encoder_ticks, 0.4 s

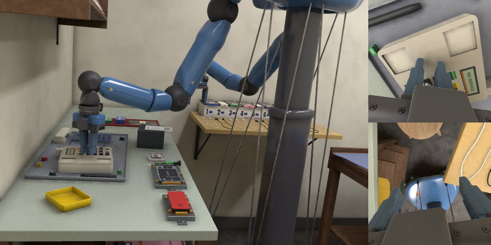R joints -17 28 86 0 -114 17, 567 -65 136, 0 0 -100, 0 -100 0, 94. L joints 86 21 84 0 -106 40, 116 695 68, 0 -1 -100, 81 59 -1, 21. Torso joints 751. Base. Camera -1040 1137 441, 80 -57 -21, -56 -82 8
1853,2371,3023,2048,750,2243,94,3023,2290,3009,2047,841,2509,21,751,0,0,2048

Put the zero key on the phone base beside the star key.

1853,2371,3023,2048,750,2243,94,3036,2342,2928,2047,873,1974,21,751,0,0,2048
